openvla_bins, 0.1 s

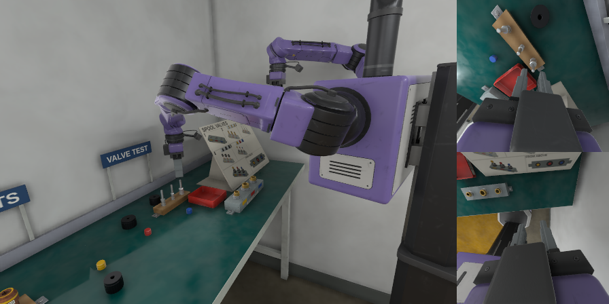R 212 -214 972, 5 96 28, 41 -27 87, 31. L -191 79 875, 5 96 28, -23 -26 94, 24. Base. Camera 419, -5 -96 -27

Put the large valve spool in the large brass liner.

128 128 128 128 128 128 84 128 134 130 128 128 128 66 128 128 128
